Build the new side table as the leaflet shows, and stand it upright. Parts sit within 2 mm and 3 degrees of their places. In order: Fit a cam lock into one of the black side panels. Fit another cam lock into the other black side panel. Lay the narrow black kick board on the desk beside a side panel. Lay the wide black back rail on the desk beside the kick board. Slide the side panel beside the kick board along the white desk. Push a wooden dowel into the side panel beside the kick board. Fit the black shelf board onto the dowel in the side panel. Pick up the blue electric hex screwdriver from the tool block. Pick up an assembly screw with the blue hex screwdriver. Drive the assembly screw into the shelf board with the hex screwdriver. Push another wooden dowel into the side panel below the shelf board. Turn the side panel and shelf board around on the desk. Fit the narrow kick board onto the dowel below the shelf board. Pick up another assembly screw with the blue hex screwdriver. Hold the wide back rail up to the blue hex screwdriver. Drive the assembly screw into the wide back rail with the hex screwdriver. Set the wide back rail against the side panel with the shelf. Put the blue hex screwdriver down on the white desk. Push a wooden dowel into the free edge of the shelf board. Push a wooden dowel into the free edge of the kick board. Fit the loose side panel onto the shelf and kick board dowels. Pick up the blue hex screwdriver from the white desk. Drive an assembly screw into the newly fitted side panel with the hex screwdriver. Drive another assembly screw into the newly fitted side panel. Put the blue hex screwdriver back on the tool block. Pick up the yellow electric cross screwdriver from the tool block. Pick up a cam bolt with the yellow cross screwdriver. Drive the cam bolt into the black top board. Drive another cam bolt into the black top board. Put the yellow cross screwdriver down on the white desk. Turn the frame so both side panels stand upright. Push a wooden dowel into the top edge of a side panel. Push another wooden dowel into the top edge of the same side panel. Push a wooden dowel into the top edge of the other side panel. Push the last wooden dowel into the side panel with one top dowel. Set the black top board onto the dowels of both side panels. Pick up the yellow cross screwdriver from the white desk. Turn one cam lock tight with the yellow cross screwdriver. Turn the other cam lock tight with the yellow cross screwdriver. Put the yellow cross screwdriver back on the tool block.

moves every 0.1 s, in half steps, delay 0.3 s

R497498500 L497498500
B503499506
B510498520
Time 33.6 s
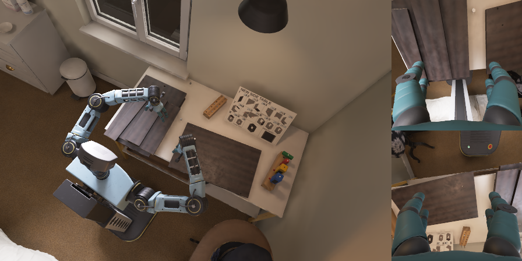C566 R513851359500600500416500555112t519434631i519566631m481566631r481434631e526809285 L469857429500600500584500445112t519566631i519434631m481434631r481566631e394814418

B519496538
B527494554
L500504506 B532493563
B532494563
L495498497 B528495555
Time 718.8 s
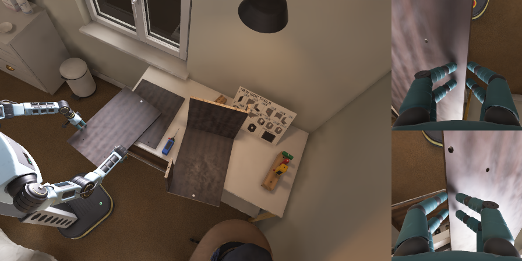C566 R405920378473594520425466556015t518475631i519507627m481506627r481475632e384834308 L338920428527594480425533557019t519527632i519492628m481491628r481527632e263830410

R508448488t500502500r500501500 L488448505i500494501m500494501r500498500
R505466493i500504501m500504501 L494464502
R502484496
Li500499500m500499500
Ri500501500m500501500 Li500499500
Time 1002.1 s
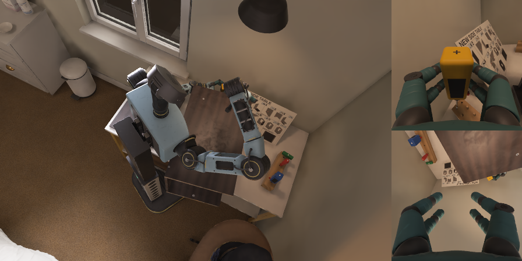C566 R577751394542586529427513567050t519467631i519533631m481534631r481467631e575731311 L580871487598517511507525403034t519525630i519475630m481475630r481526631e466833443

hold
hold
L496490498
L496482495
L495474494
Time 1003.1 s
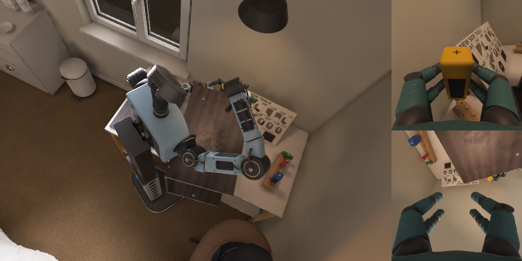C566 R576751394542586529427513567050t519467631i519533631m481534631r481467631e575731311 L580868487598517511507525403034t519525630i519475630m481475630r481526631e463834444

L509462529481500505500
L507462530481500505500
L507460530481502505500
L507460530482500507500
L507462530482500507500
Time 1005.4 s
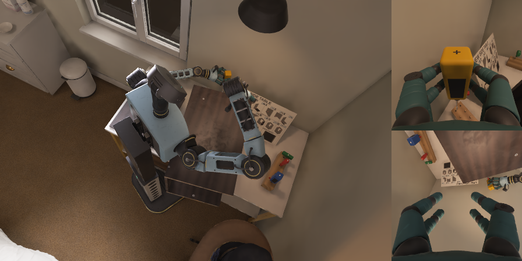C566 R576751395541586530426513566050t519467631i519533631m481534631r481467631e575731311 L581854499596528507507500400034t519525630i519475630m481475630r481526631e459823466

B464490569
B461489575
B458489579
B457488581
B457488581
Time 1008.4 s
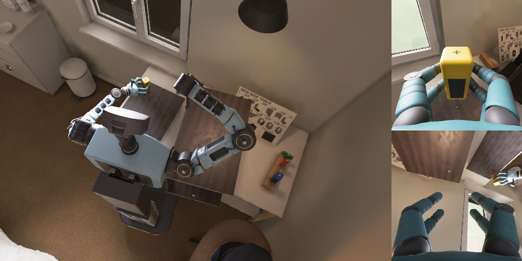C566 R515750406515586549401513507050t519467631i519533631m481534631r481467631e567731340 L449856476578528556558500419034t519525630i519475630m481475630r481526631e371825381

L444514380502526499500
L444514380502526499500e456478422
L442514381502526499500
L444516383500524500500
L446516386500524500500
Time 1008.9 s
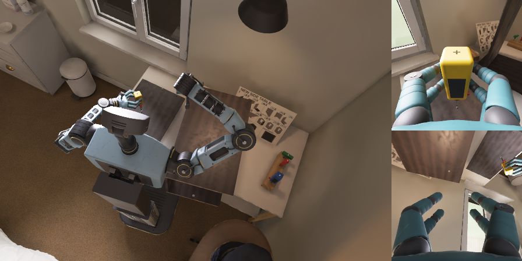C566 R515750406515586549401513507050t519467631i519533631m481534631r481467631e567731340 L438859452586528542543501410034t519525630i519475630m481475630r481526631e359824364

L452514396500522500500
L459516414502520499500
L473526439502514499500
L485538463
L495546481500504500500
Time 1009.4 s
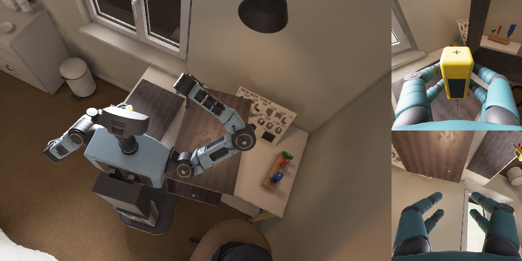C566 R515750406515586549401513507050t519467631i519533631m481534631r481467631e567731340 L427862429592528528529501404034t519525630i519475630m481475630r481526631e352818349

L498546491
L499532496
hold
L499504496
hold
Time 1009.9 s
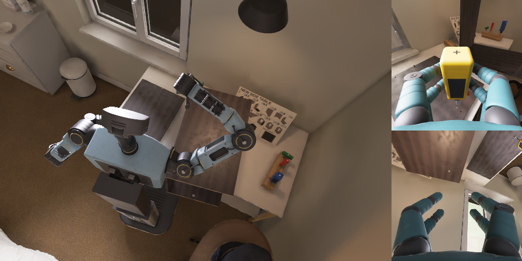C566 R515750406515586549401513507050t519467631i519533631m481534631r481467631e566731340 L424870423593528523524501403034t519525630i519475630m481475630r481526631e354819345

hold
hold
hold
hold
hold
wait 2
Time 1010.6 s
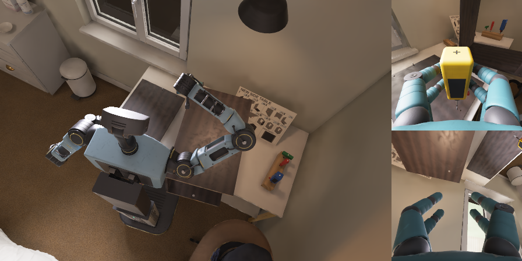C566 R515750406515586549401513507050t519467631i519533631m481534631r481467631e566731340 L424872423593528523524501403034t519525630i519475630m481475630r481526631e355820345

L502498496
L501498492
L503500487
L503500485
L504502483
L504502483
L503504487
L502504490
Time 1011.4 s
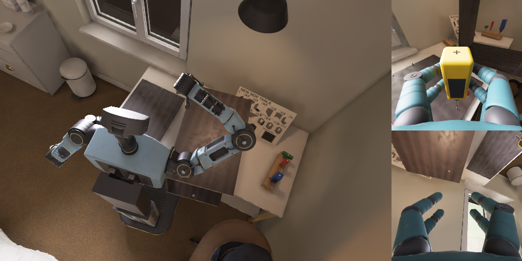C566 R515750406515586549401513507050t519467631i519533631m481534631r481467631e566731340 L424872422593528523524501403034t519525630i519475630m481475630r481526631e355820344

L499506493
hold
L500504497
L500502497e495498507
L500502497
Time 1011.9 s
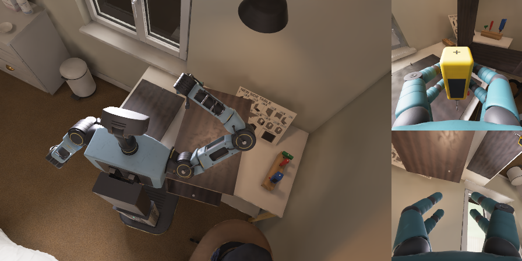C566 R515750406515586549401513507050t519467631i519533631m481534631r481467631e566731340 L425873420593528523524501403034t519525630i519475630m481475630r481526631e355820343

L500502497
L500502497
L500502497
L500502497
L499502498
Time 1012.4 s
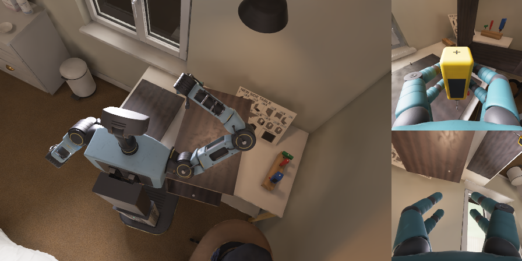C566 R515750406515586549401513507050t519467631i519533631m481534631r481467631e566731340 L425874420593528523524501403034t519525630i519475630m481475630r481526631e355820344

L500502500
L500502500
L500502497
L500504497
hold
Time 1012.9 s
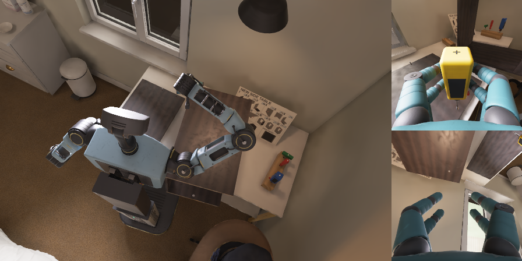C566 R515750406515586549401513507050t519467631i519533631m481534631r481467631e566731340 L425875420593528523524501403034t519525630i519475630m481475630r481526631e355820344

L500498497
hold
hold
hold
hold
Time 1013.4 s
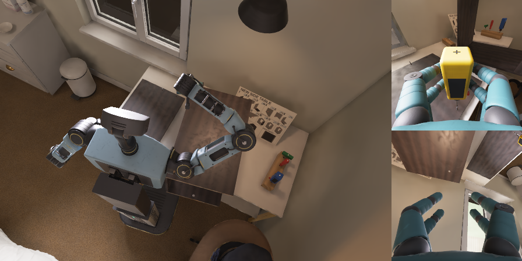C566 R516750406515586549401513507050t519467631i519533631m481534631r481467631e566731340 L425875420593528523524502403034t519525630i519475630m481475630r481526631e356820344

hold
hold
L500504500
L500508500
L499512498
L500514497
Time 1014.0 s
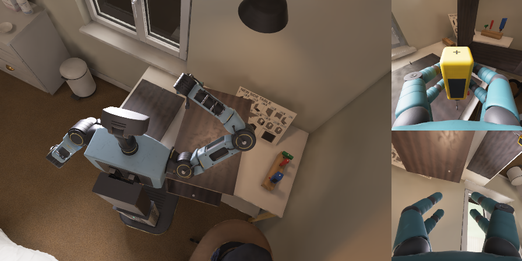C566 R515750406515586549401513507050t519467631i519533631m481534631r481467631e566731340 L425875420593528523524501403034t519525630i519475630m481475630r481526631e356820344

hold
L499514498
hold
L497516500
hold
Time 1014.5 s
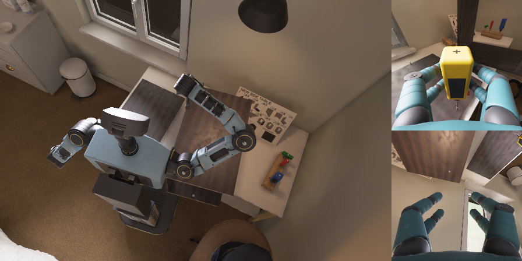C566 R516750405515586549401513507050t519467631i519533631m481534631r481467631e567731340 L425876420593527524524502403034t520525630i519475630m481475630r481526631e356821344

L499514498498502501500
L499514498
L499514498
L499514498
L499514498
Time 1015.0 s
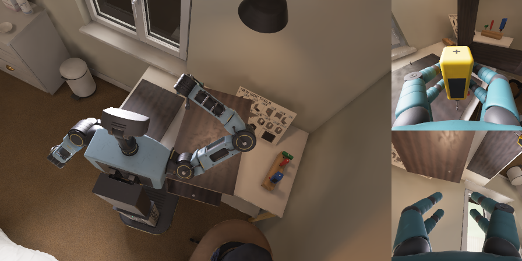C566 R516750405515586549401513507050t519467631i519533631m481534631r481467631e566731340 L425876420593527524524501403034t520525630i519475630m481475630r481526631e356821344

L499514498
hold
L499514498
hold
L500514497
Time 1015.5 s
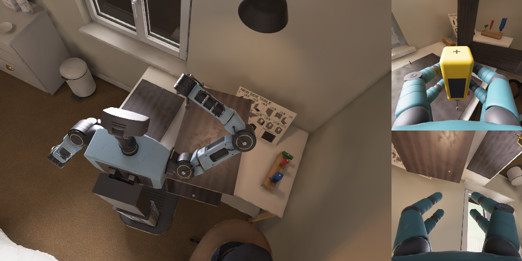C566 R516750406515586549401513507050t519467631i519533631m481534631r481467631e566731340 L425877420593527523524501403034t520525630i519475630m481475630r481526631e357821345

L500514497
hold
L499514498
L499514498
L499514498
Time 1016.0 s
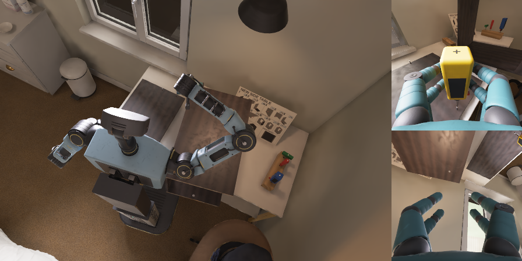C566 R516750406515586549401513507050t519467631i519533631m481534631r481467631e566731340 L425877420593527524524501403034t520525630i519475630m481475630r481526631e357821344

L499514498
L499516498
hold
hold
hold
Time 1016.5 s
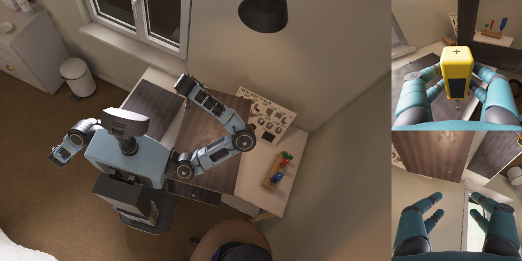C566 R516750405515586549401513507050t519467631i519533631m481534631r481467631e566731340 L425877420593527524524501403034t520525630i519475630m481475630r481526631e357822344

hold
hold
L499516498
hold
hold
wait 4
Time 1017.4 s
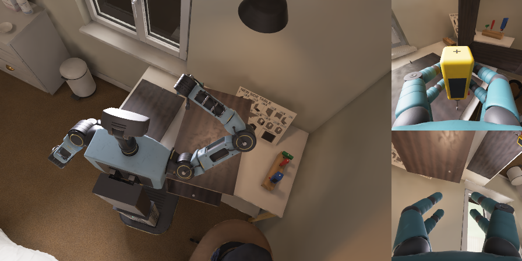C566 R516750405515586549401513507050t519467631i519533631m481534631r481467631e566731340 L425878420593527525525501403034t520525630i519475630m481476630r481526631e357822344

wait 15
L500514497498496501500
L500512497498490501500
L500510497
L499506496
L500502497
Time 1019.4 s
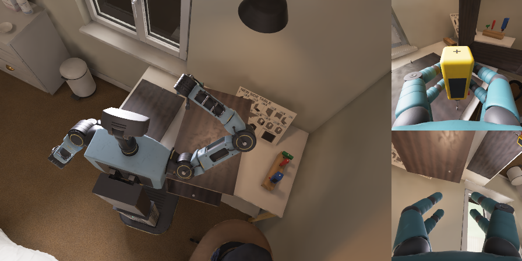C566 R516750405515586549401513507050t519467631i519533631m481534631r481467631e566731340 L425878420593527526527501404034t520525630i519475630m481476630r481526631e357822344

L500494497
L500484497
L500470497500502500500
L500462497
L500458497
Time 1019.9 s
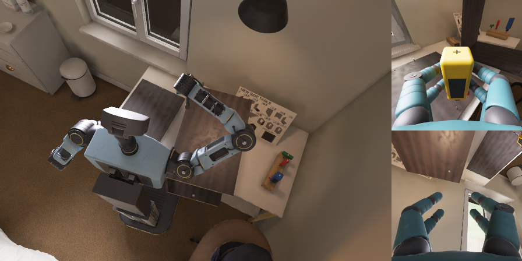C566 R516750406515586549401513507050t519467631i519533631m481534631r481467631e566731340 L425877420591528529530501405034t520525630i519475630m481475630r481526631e358821341

L500470497
L500482497
hold
hold
hold
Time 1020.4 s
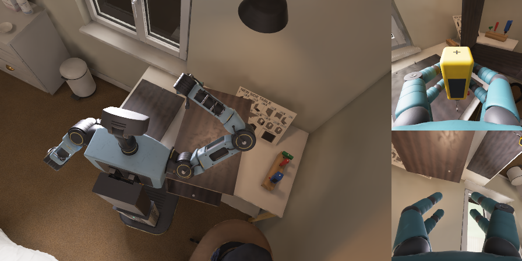C566 R515750406515586549401513507050t519467631i519533631m481534631r481467631e566731340 L425871420592528529530501405034t519525630i519475630m481475630r481526631e354818340

L500498497
L498490507
L492474525502500499500
L486452548503502497500
L480430569502502496500
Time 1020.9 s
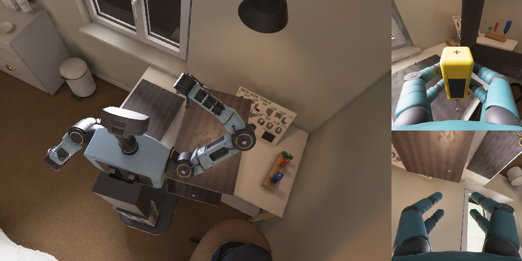C566 R515750406515586549401513507050t519467631i519533631m481534631r481467631e566731340 L425870420592528529530501405034t519525630i519475630m481475630r481526631e354818340

L476412583502504496500e472482563
L474400587502504496500e468476568
L470392585e467470567
L467386582503502497500e470468564
L465382576
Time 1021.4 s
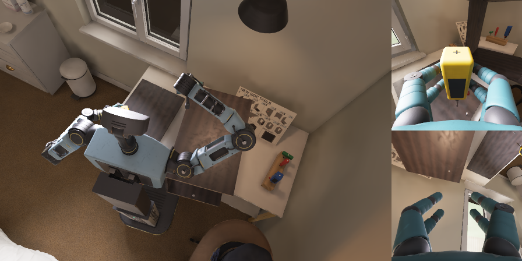C566 R516750406515586549401513507050t519467631i519533631m481534631r481467631e566731340 L421859432593526527528501404034t519525630i519475630m481475630r481526631e351817347

L463376571
L462374563501500502500
L458372556500498503500
L457374549e469444541
L458376540500496503500
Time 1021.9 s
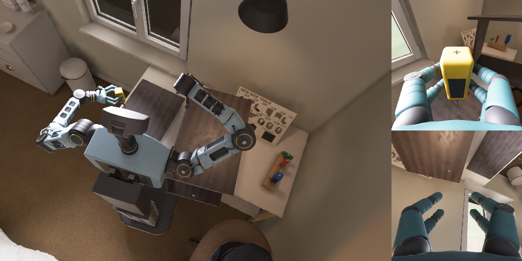C566 R515750406515586549401513507050t519467631i519533631m481534631r481467631e567731340 L414836448593525526527502404034t519525630i519475630m481475630r481526631e345810359

L463388531500496503500
L470406520498494501500
L478434511498496501500
hold
hold
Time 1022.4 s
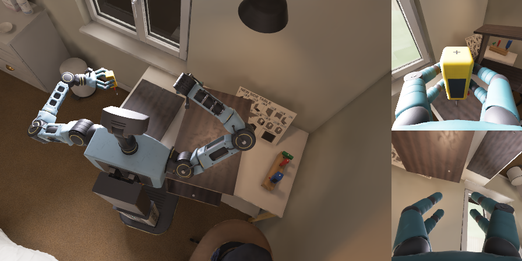C566 R515750406515586549401513507050t519467631i519533631m481534631r481467631e566731340 L405811458592527528528502404034t519525630i519475630m481475630r481526631e339799367

L500494497
hold
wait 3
L503498495
hold
hold
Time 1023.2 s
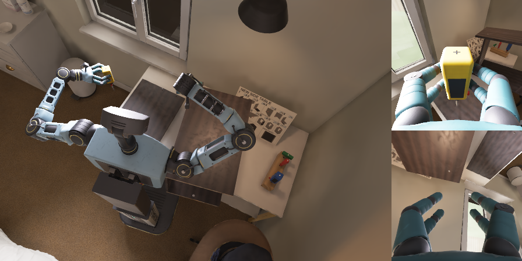C566 R515750406515586549401513507050t519467631i519533631m481534631r481467631e566731340 L403805459592528529530501405034t519525630i519475630m481475630r481526631e338796368

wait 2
B500502495
B501504486
B502508475
B504511464
B504514454
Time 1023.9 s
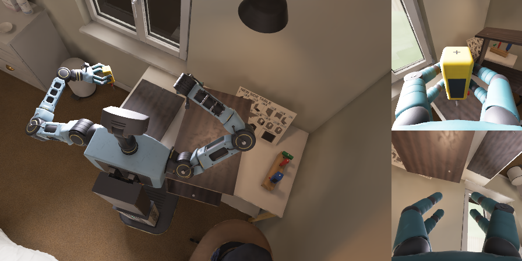C566 R516750406515586549401513508050t519467631i519533631m481534631r481467631e566731340 L404805460592528528529501404034t519525630i519475630m481475630r481526631e338796369

B505516446
B506519438
B507521431
B508523425
B508524420
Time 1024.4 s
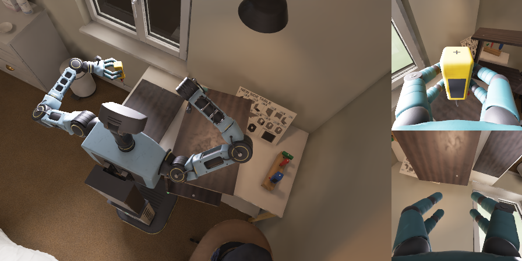C566 R522750399523586546404513523050t519467631i519533631m481534631r481467631e563731327 L420805469595528514514501401034t519525630i519475630m481475630r481526631e340796387

B509526417
B509526415
B509526415
B508525416
B508525418
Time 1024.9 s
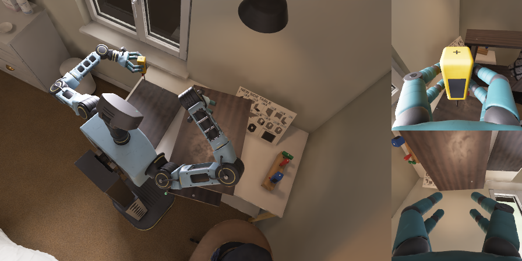C566 R531750384534586538414513549050t519467631i519533631m481534631r481467631e551731305 L452805480595528487486501401034t519525630i519475630m481475630r481526631e352796422

B508523422
B508522427
B507520433
B506518441
B505515450
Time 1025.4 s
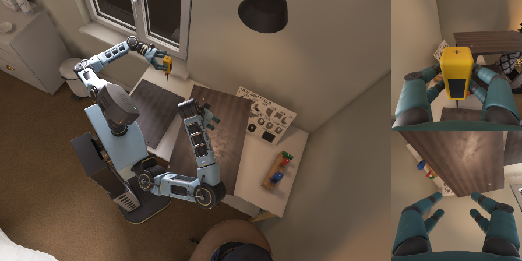C566 R536750367544586526431513571050t519467631i519533631m481534631r481467631e532731285 L487805481587528460458501409034t519525630i519475630m481475630r481526631e376796455

B503513459
B502510468
B502506479
B501503490
hold
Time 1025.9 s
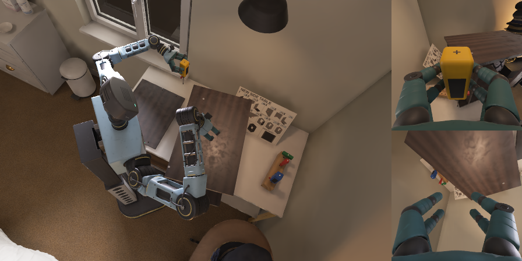C566 R536751356548586518446513583050t519467631i519533631m481534631r481467631e516731275 L510805477579528445442501418034t519525630i519475630m481475630r481526631e397796472

hold
hold
hold
hold
hold
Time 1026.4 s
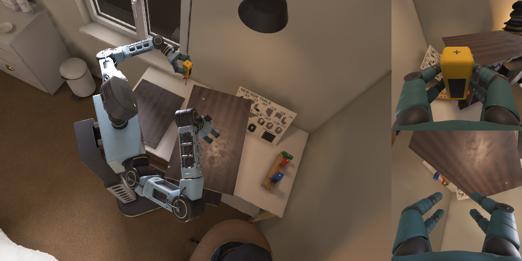C566 R536750354548586516448513584050t519467631i519533631m481534631r481467631e512731273 L513805476577528443440501420034t519525630i519475630m481475630r481526631e401796475

hold
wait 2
R496504495 L497502497
R497512497e501514502 L497510497e501512502
R499524496e501526502 L497524497e501526502
R499538496e501542502 L497536497e501540502
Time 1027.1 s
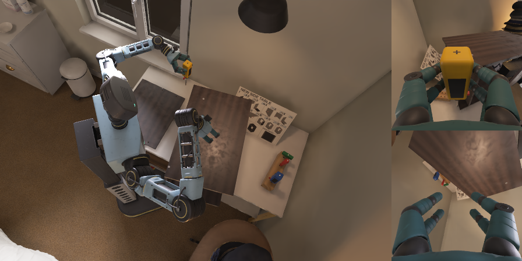C566 R536750354548586516448513584050t519467631i519533631m481534631r481467631e512731273 L513805476577528443440501420034t519525630i519475630m481475630r481526631e401796475

R499550496e500550500 L499548496e501550502
R497562497e502558499 L499560496e502556499
R497568497e502560499 L499564496e502558499
R497564497e502560499 L497560497e502558499
R498558494e502558499 L497556497e501556502
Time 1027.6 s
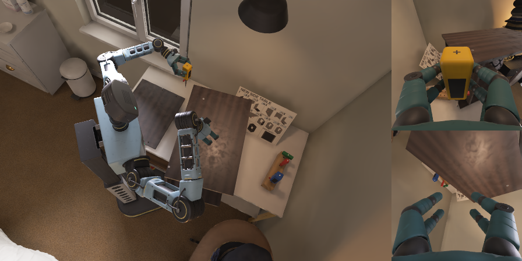C566 R536757354548586516448513584050t519467631i519533631m481534631r481467631e512737273 L513812476577528443440501420034t519525630i519475630m481475630r481526631e401802475

R498554494e500556500 L497552497e501556502
R498554494e500556500 L497552497e501554502
R497552497e501556502 L497550497e501554502
R497554497e501556502 L497552497e501554502
R497556497e501556502 L497552497e501554502
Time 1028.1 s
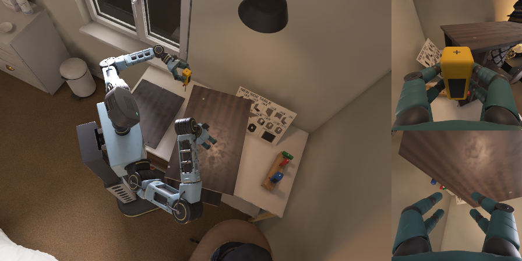C566 R536770354548586516448513584050t519467631i519533631m481534631r481467631e512749273 L513825476577528443440501420034t519525630i519475630m481475630r481526631e401814475

R499558496e500556500 L497554497e501556502
R499556496e500558500 L497554497e501556502
R499554496e501558502 L497554497e501558502
R497556497e501558502 L497554497e501556502
R497556497e501558502 L497554497e501556502
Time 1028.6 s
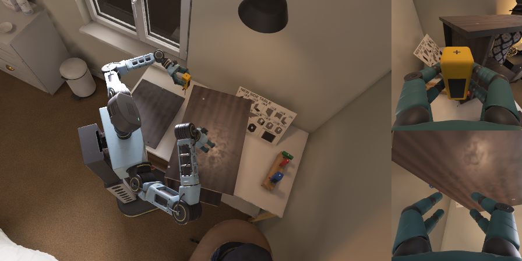C566 R536782354548586516448513584050t519467631i519533631m481534631r481467631e512760273 L513837476577528443440501420034t519525630i519475630m481475630r481526631e401825475

R497556497e501558502 L497554497e501556502
R497556497e500558500 L497554497e501558502
R499556496e500558500 L499554496e501558502
R499552496e500556500 L499550496e501556502
R499542496e500552503 L500540497e503550503
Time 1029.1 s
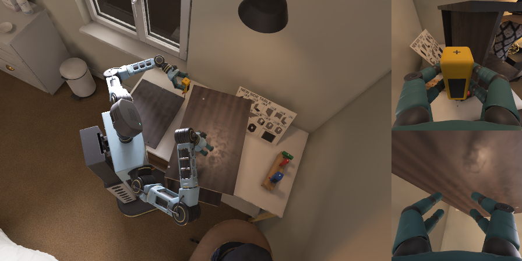C566 R536793354548586516448513584050t519467631i519533631m481534631r481467631e512772273 L513848476577528443440501420034t519525630i519475630m481475630r481526631e401837475

R497530497e500538503 L499526498e503536503
hold
L497504497
hold
hold
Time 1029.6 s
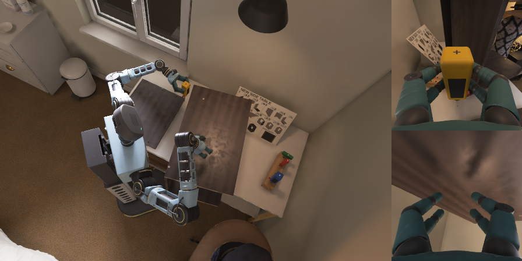C566 R536803354548586516448513584050t519467631i519533631m481534631r481467631e512783273 L513857476577528443440501420034t519525630i519475630m481475630r481526631e401848475

hold
hold
L506506513504500507500
L516516531510498515500
L527528553516498526500
L532536567521496532500
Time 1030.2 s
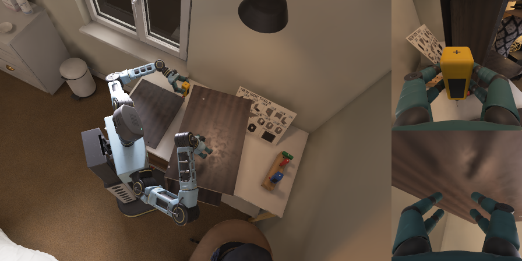C566 R536803354548586516448513584050t519467631i519533631m481534631r481467631e512784274 L513858476577528443440501420034t519525630i519475630m481475630r481526631e401849475

L528540581524496538500
L521542587526494541500
L514544588528492542500
L508546582530492542500
L503546576529494544500
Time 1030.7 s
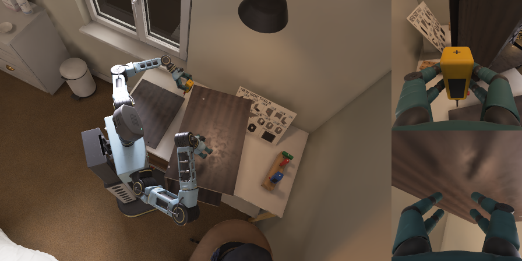C566 R536803354548586516448513584050t519467631i519533631m481534631r481467631e512784274 L518865486571546446440499420034t519525630i519475630m481475630r481526631e410838482

L495546572529494544500
L487546568529494544500
L479546565529494544500
L470548561529496544500i499554458m499553459r499446459
L461548559529496544500i499554458m499553459r499446459
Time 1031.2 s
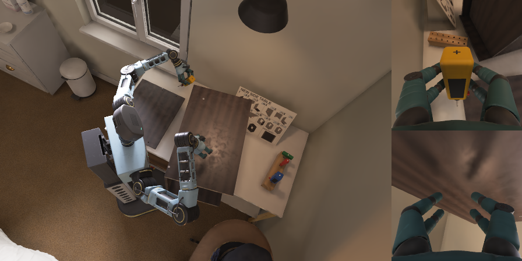C566 R536803354548586516448513584050t519467631i519533631m481534631r481467631e512784274 L519876505553576462445496417034t519525630i519475630m481475630r481526631e425839484

L453548555529496544500i499554458m499553459r499446459
L446548553529496544500i499554458m499553459r499446459
L437548550528496542500i499554458m499553459r499446459
L429548549528496542500i499554458m499553459r499446459
L418550545529494544500i499554458m499553459r499446459
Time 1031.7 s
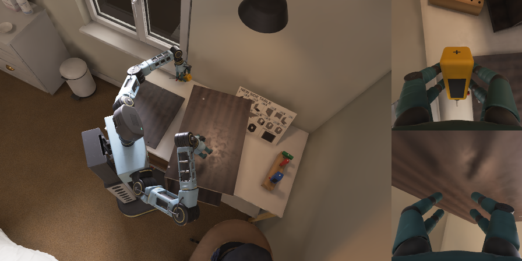C566 R536803354548586516448513584050t519467631i519533631m481534631r481467631e512784273 L512887519528594479448496414034t519525630i519475630m481475630r481526631e435839483

L411550543529496544500i499554458m499553459r499446459
L403550540529496544500i499554458m499553459r499446459
L399548535528496542500i499554458m499553459r499446459
L407546526524496538500i499554458m499553459r499446459
L420544520520498533500i499554458m499553459r499446459
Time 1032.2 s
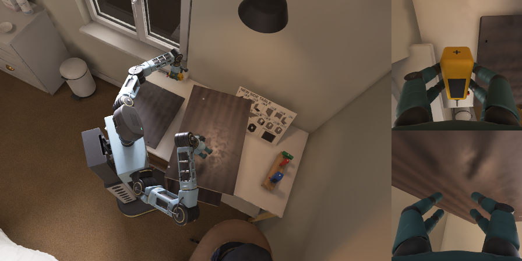C566 R536803354548586516448513584050t519467631i519533631m481534631r481467631e512784273 L496898529499600498452497412034t519525630i519475630m481475630r481526631e436839483

L445544512512498521500i499554458m499553459r499446459
L465550505507500512500i499554458m499553459r499446459
R499500496 L484552500i499554458m499553459r499446459
L493556498i499554458m499553459r499446459
L497554497i499554458m499553459r499446459
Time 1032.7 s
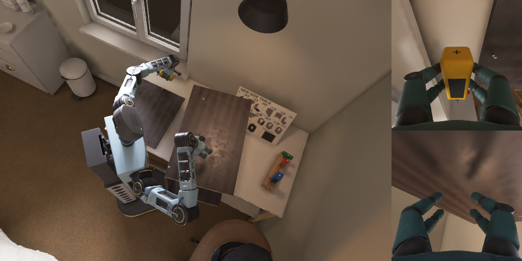C566 R536803354548586516448513584050t519467631i519533631m481534631r481467631e512784273 L479908535476597511455499411034t519525630i519475630m481475630r481526631e432841483

L497550497i499554458m499553459r499446459
L497534497i499554458m499553459r499446459
Li499554458m499553459r499446459
Li499554458m499553459r499446459
L499496496i499554458m499553459r499446459
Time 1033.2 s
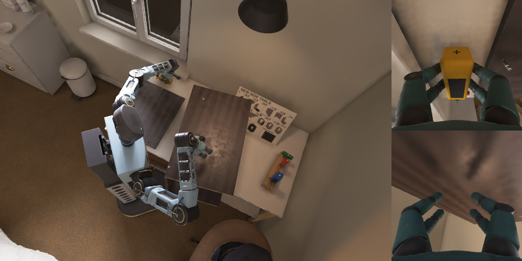C566 R536803354548586516448513584050t519467631i519533631m481534631r481467631e512784273 L478920536475596512454499411034t519525630i519475630m481475630r481526631e435845481

Li499554458m499553459r499446459
Li499554458m499553459r499446459
L500498497i499554458m499553459r499446459
L500502497i499554458m499553459r499446459
L500506497i499554458m499553459r499446459
L500508497i499554458m499553459r499446459
